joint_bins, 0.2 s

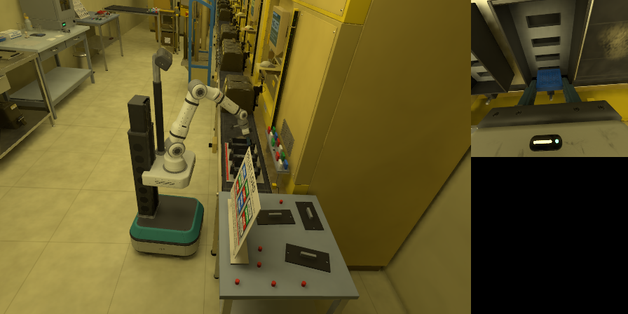R joints -28 15 113 -15 33 33, 547 222 44, 37 4 -93, -10 99 0, 50. Torso joints 304. Base. Camera 417 -1481 1048, 2 83 -56, 99 4 10

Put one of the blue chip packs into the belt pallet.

128 130 128 127 126 129 92 128 128 128 128
